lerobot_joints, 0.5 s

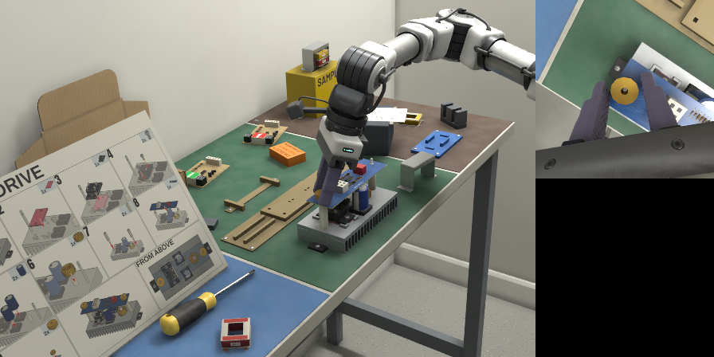R joints 2 98 -79 119 -91 83 51, 477 419 104, 11 29 -95, 93 -37 -1, 33. Torso joints 617. Base. Camera -439 995 697, 79 -41 -46, -49 -87 -7
{"j1.pos": 1.8, "j2.pos": 98.5, "j3.pos": -79.1, "j4.pos": 119.3, "j5.pos": -91.1, "j6.pos": 83.3, "j7.pos": 50.9, "grip.pos": 30, "t1.pos": 617.0, "forward.pos": 0.0, "left.pos": 0.0, "turn_left.pos": 0.0}

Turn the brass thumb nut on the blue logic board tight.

{"j1.pos": -6.4, "j2.pos": 100.8, "j3.pos": -81.7, "j4.pos": 105.9, "j5.pos": -78.5, "j6.pos": 93.9, "j7.pos": 45.2, "grip.pos": 30, "t1.pos": 617.0, "forward.pos": 0.0, "left.pos": 0.0, "turn_left.pos": 0.0}
